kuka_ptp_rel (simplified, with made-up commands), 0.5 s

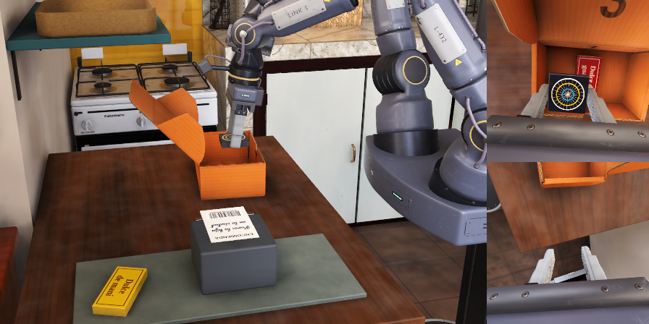R joints -8 7 -11 105 -24 53 -80, 454 -294 179, 28 -3 -96, 96 -6 28, 41. L joints -45 48 -21 78 -7 57 28, 521 -37 115, 17 -1 -99, -9 -100 0, 56. Torso joints 488. Base. Camera 763 1156 540, -20 -91 -37, -98 22 -1

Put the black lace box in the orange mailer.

L: PTP_REL {A1 -1.24, A2 4.60, A3 0.95, A4 -6.18, A5 0.67, A6 2.46, A7 2.43}
L: GRIP(54.1)
